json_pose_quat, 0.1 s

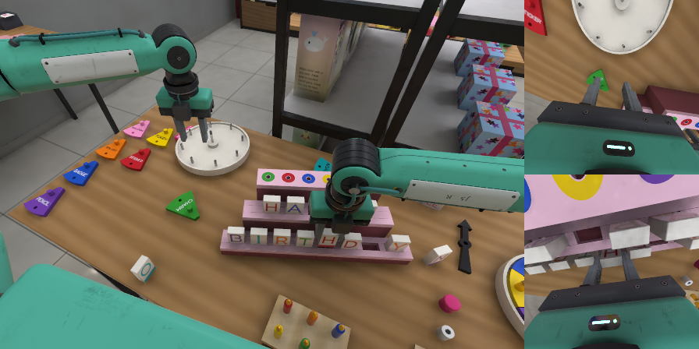R 441 -29 889, 0 -1 -100, 25 -97 1, 37. L 550 338 985, 0 1 -100, 25 -97 -1, 42. Base. Camera 131 26 1390, 64 21 -74, 31 -95 0
{"right": {"position": [0.441, -0.029, 0.889], "rotation": [0.003, 0.992, 0.128, -0.002], "gripper": 0.037}, "left": {"position": [0.550, 0.338, 0.985], "rotation": [0.008, -0.992, -0.127, 0.000], "gripper": 0.042}, "base": [0.000, 0.000, 0.000]}

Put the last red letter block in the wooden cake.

{"right": {"position": [0.441, -0.029, 0.880], "gripper": 0.028}}
